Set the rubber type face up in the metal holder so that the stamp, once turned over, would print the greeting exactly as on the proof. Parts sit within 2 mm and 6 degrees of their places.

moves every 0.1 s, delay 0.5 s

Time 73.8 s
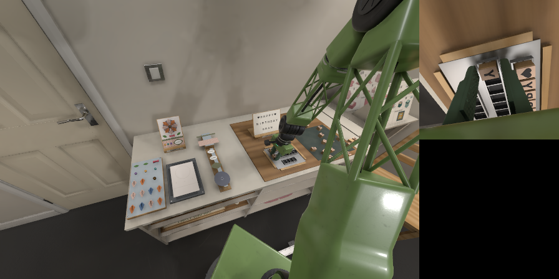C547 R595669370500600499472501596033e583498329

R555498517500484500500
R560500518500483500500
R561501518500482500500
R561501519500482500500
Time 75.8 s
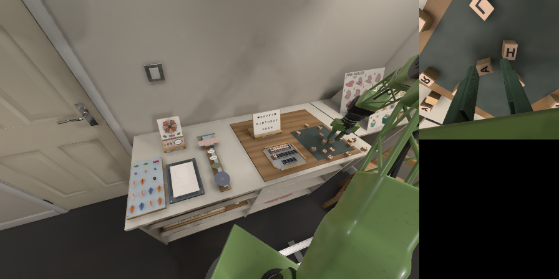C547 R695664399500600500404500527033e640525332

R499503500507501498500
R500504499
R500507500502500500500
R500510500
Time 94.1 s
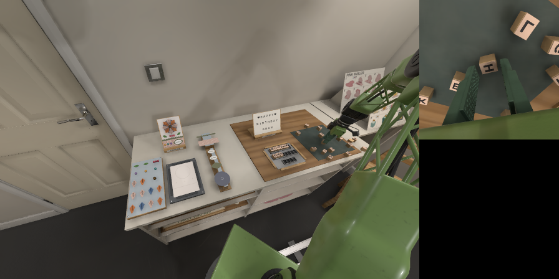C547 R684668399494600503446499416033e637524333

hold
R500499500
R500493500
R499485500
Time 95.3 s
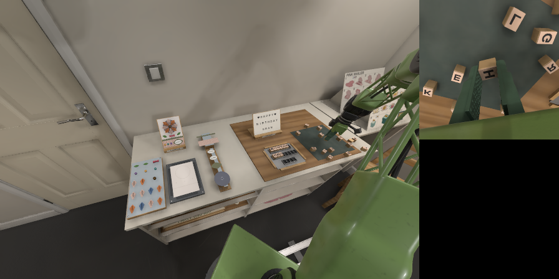C547 R680660398494600503436499423023e632517329

R461499487498534500500
R461500487498534501500
R461500487498535501500
R462500486498535500500
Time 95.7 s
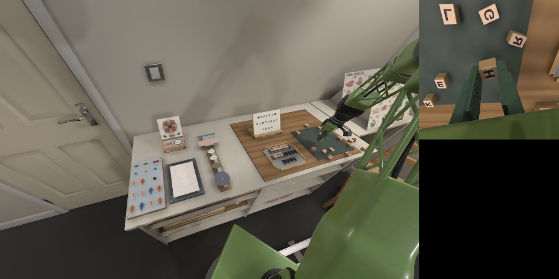C547 R664659393496600502407497462023e623510327

R462500487499534500500
R463500487499534500500
R463500487499534500500
R464500488499533500500
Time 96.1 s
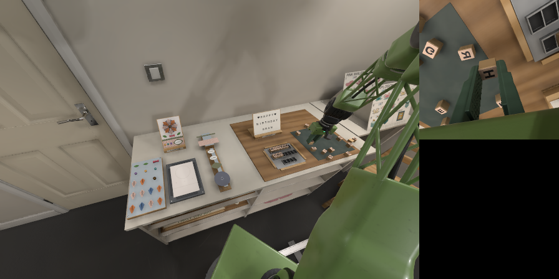C547 R647658387497600502401497514023e613504325

R464499488499532500500
R465504488499531500500
R468509489499529499500
R475510491499523500500
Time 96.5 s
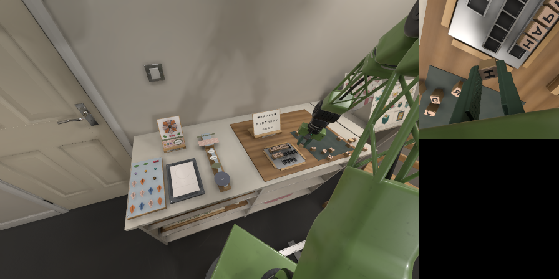C547 R630659381499600501422498562023e603499323

R483508494500515500500
R492505497500508500500
hold
hold
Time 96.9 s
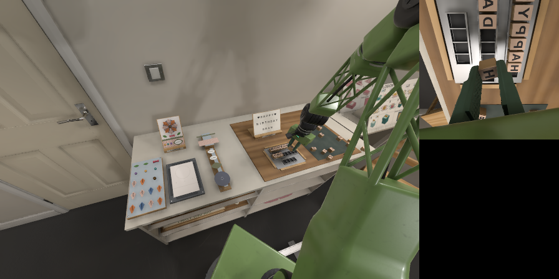C547 R616660377500600501454499589023e596496323

hold
R500500500501500497500
R500502500502500494500
R499505500
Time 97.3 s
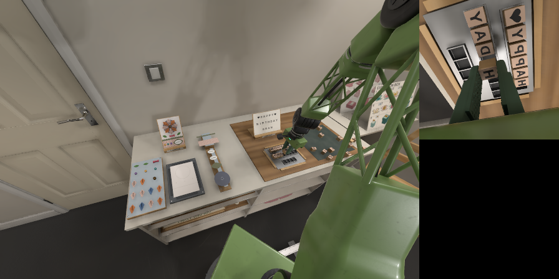C547 R610663374500600500472500596023e592497325

R500508500
R501509500
R500508500
R500507500
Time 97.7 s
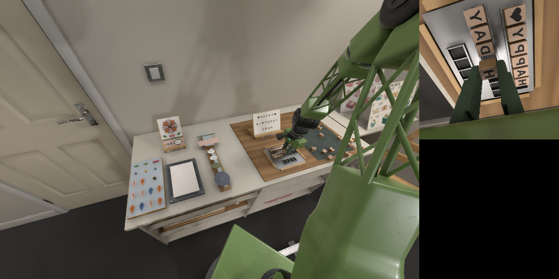C547 R610663374504600501472500596023e590496325

R500506500
R500506500
R500507500
hold
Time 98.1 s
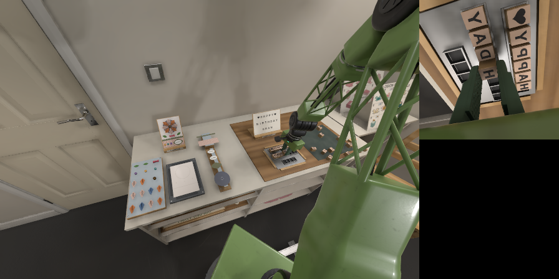C547 R610667374505600502472500596023e591498328

hold
R500501500500500500510
hold
hold
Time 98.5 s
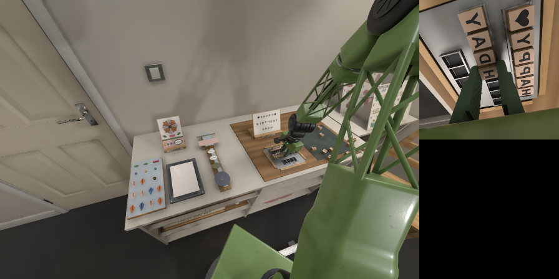C547 R610670374505600502472500596023e592500330

hold
R500498500
R500492500
R500484500
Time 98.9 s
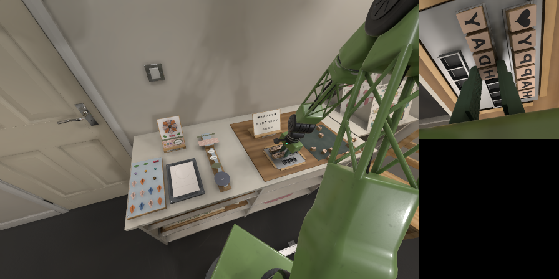C547 R610670375505600502472500596032e592500330

R503477500500499500500
R508475501
R520481502500497500500
R533489503499494500500
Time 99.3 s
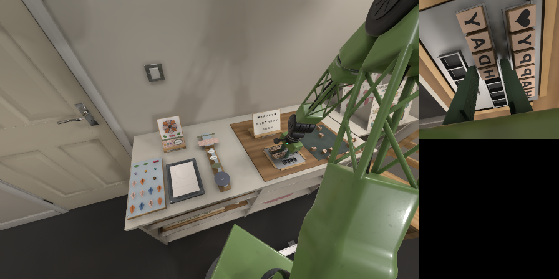C547 R610668374505600502472500596033e591500329

R548497505499492500500
R558499506500491501500
R562500505499491501500
R562500505499490500500
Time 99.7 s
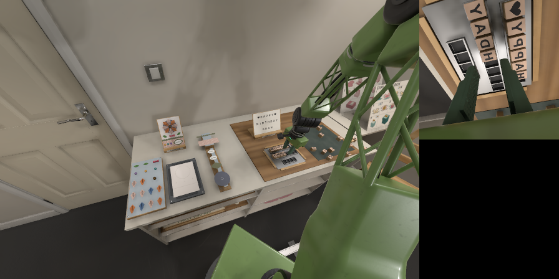C547 R615659375505600502469500595033e592494322

R562501506500490500500
R563501506500490500500
R562500506500490500500
R561500506499490500500
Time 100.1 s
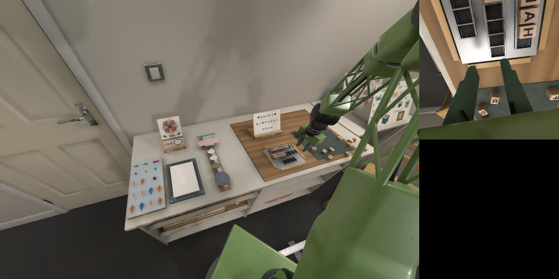C547 R638658377504600501457501590033e606498320

R562500506499490500500
R562501506500490500500
R562500505500490500500
R561500506500490500500
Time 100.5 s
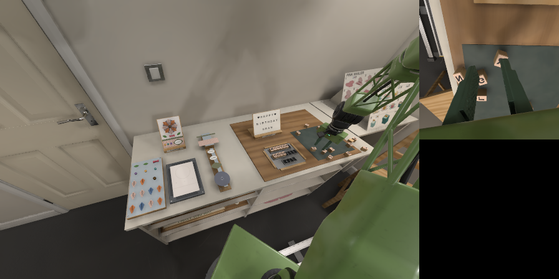C547 R666658379502600501444500583033e622504320

R561501506500491500500
R562501506500491500500
R562505506500490500500
R560510506500490500500
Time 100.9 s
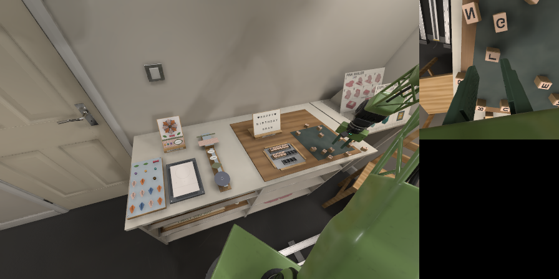C547 R693658381501600500431501573033e638513320

R551513505500492500500
R540513504500494500500
R527511503500495499500
R517508502500497499500
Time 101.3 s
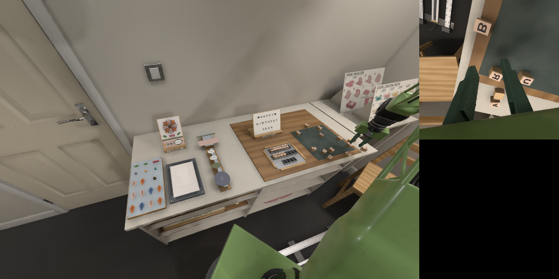C547 R721658384500600500421500562033e653526320

R508503501
R503501500
hold
hold
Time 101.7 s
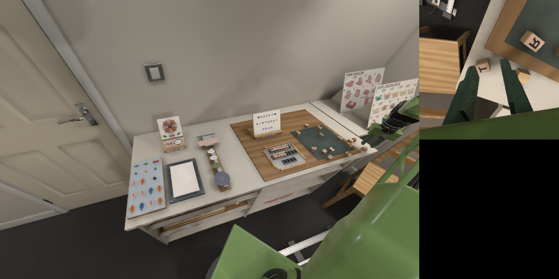C547 R739664385500600500415500553033e665539322

R499504500
R499508500
R500511500
R500513500
R500514500
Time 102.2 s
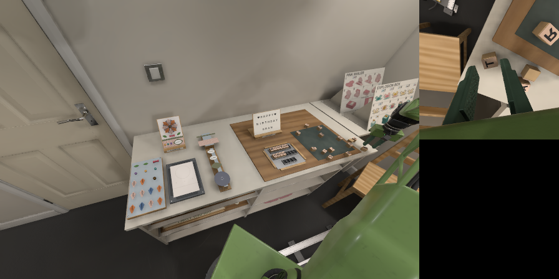C547 R741665386500600500415500552033e666541322

R500513500
R500508500
R500504500500500500467
hold
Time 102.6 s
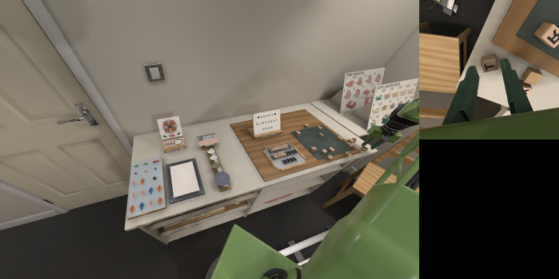C547 R741668386500600500415500552033e667543323

hold
hold
R500499500
R500492500
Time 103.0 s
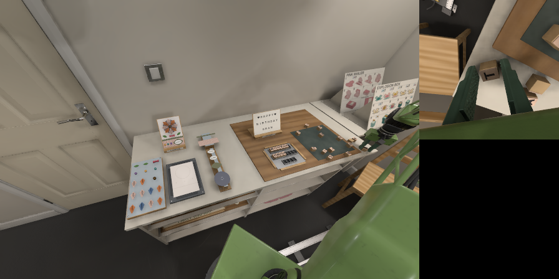C547 R741673386500600500415500552033e668545324

R499484500
R496476500500498500500
R492474500500496500500
R481476498500490500500
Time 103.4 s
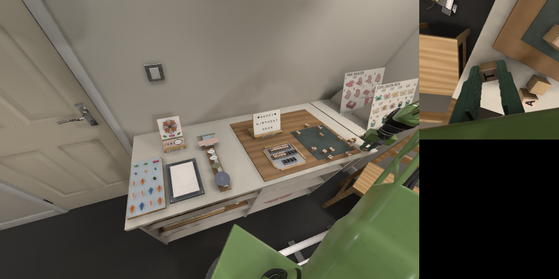C547 R741673386500600500415500552023e668545324

R468481497500482501500
R454489496500475500500
R445497496500470500500
R441499495500468500500
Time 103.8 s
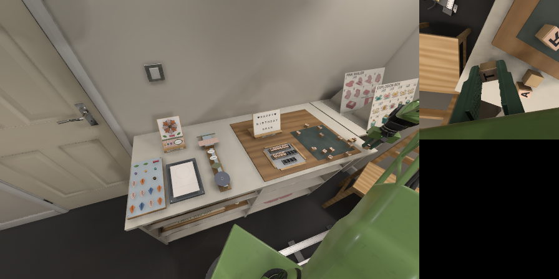C547 R740667386500600500414500551023e666541323

R441500495500468501500
R440500495499467501500
R440500495499467500500
R440499495500468500500
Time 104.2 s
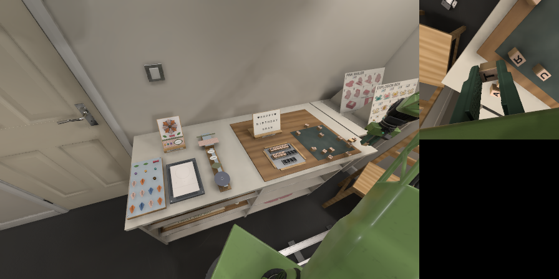C547 R724659384501600500402501522023e653526320

R441499495500468501500
R441500495499467501500
R441500495500467501500
R440500495500468500500
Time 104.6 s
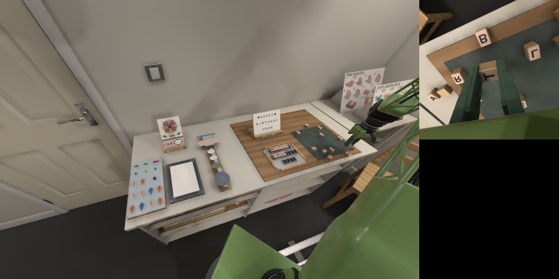C547 R697659382500600500404500472023e639515320

R440500495500468500500
R440500495499468501500
R442499495499468501500
R441500495500467500500
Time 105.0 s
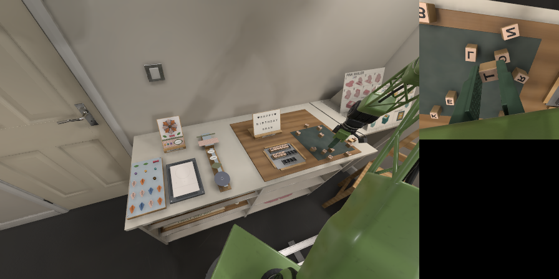C547 R671659380500600500430500429023e624506321

R442501495500468500500
R450504496500473501500
R461509497500479501500
R474509498500485501500
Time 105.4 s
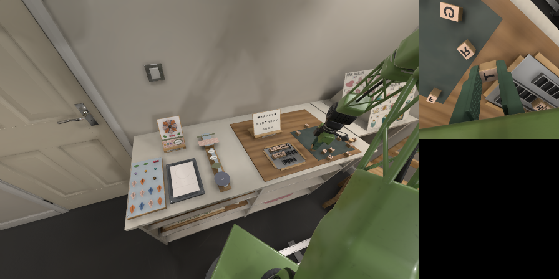C547 R644659378500600500472500404023e609500321

R484507499500491500500
R493504499500496500500
hold
R500500500
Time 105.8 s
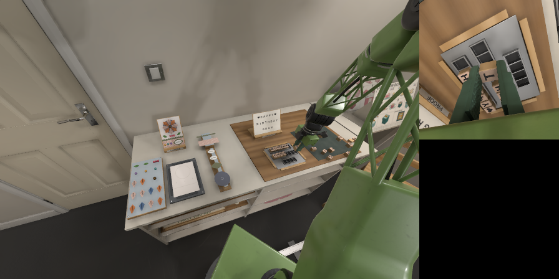C547 R621660376500600500516500401023e597497323

hold
R500501500
R500506500
R499511500
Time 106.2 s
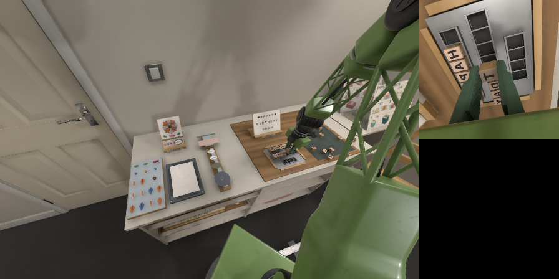C547 R615663376500600500528500404023e595497325

R499511500499500500500
R500508500
R500506501
R500506500
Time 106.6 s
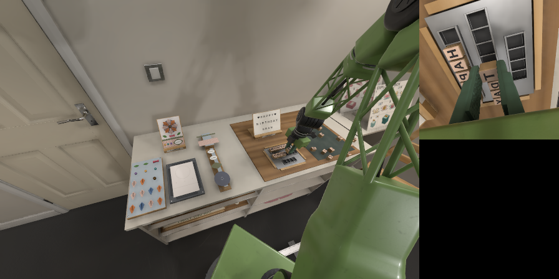C547 R615664376500600500528500404023e595498326

R500506500
R500507500
R500505500
hold
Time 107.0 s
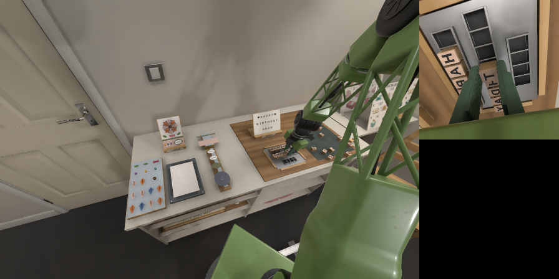C547 R615668376500600499528499404023e596501329

R500501500
hold
R500501500500500501510
hold
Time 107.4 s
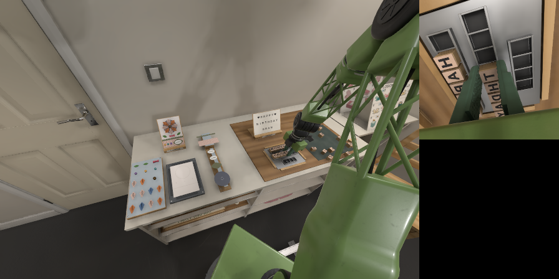C547 R615670376500600500528500404023e597502330

R500500500
hold
hold
hold
R500499500
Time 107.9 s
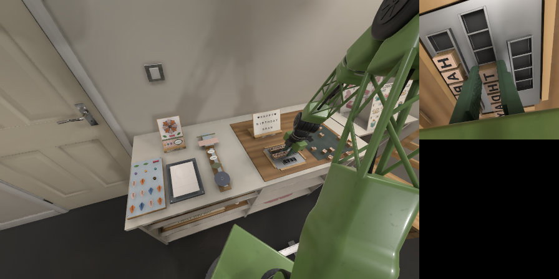C547 R615670376500600500528500404023e597502331

R500492500
R500484500500501499500
R502477500500503499500
R505475501500506500500
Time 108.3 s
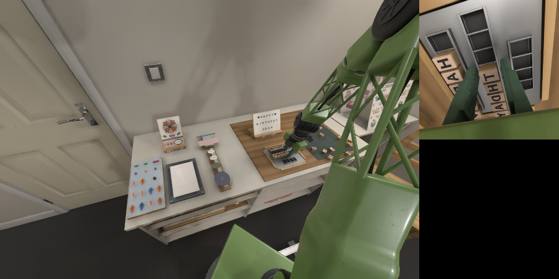C547 R615670376499600500528500404033e597502331

R512480502500514500500
R519490504500523500500
R528497506500533500500
R534499507500541500500
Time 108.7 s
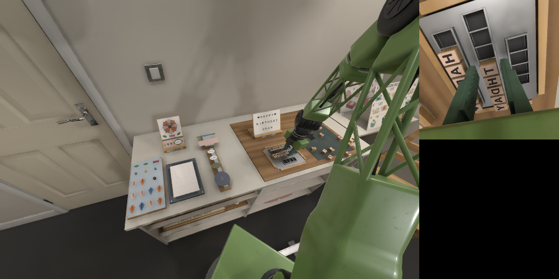C547 R615664376500600500526499403033e595498326

R536500508500544500500
R536500507500544500500
R536500507500544500500
R536501508500545500500
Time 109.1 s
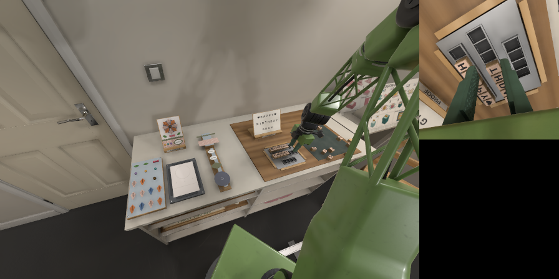C547 R623658377500600500492500400033e598497322

R536504508500545499500
R535508507500543499500
R530512506500537499500
R524512505500529500500
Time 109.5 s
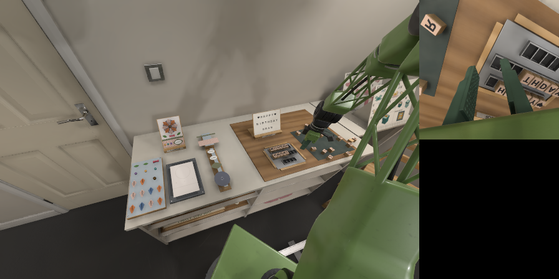C547 R639658381499600500431499427033e608500323

R516511504501520500500
R510507502501512499500
R504503500500506499500
hold
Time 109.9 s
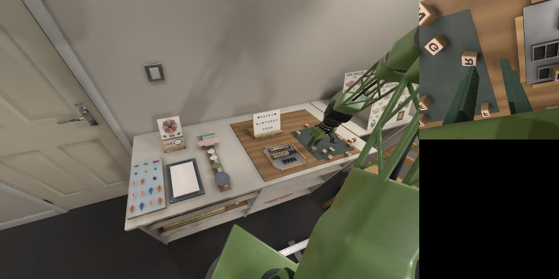C547 R654661384500600500401500483033e617506325

R500501500
hold
hold
hold
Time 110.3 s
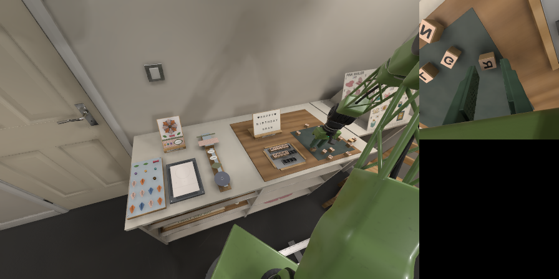C547 R659665385500600500400500504033e621509327

R500504499
R500509499
R500512499
R500511499
R500508500
